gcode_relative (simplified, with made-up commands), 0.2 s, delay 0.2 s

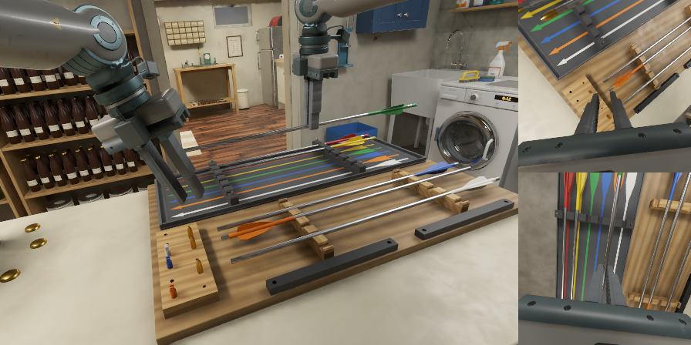R 739 -361 170, 6 -2 -100, -98 21 -6, 7. L 648 4 141, -6 -33 -94, -60 -74 30, 24. Base. Camera 202 128 373, 78 -47 -42, -54 -84 -7

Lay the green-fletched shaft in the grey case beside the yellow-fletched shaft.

T1 G91 G1 X20.6 Y4.4 Z-26.4 A0.1 B-0.3 C0.2 S0.0
T2 G91 G1 X3.6 Y0.8 Z-8.8 A3.8 B-0.3 C4.7 S23.7
